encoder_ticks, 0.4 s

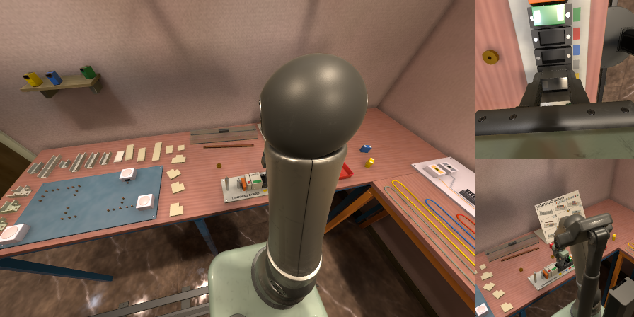R joints -36 12 -54 133 14 40 -118, 375 -84 68, 0 -2 -100, -100 -1 0, 35. Torso joints 474. Base. Head -12 49. Camera 9 134 633, 65 -13 -75, -20 -98 0
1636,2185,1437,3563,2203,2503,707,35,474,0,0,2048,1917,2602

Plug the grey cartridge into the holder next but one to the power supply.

1677,2223,1473,3574,2256,2469,657,0,473,0,0,2048,1917,2602
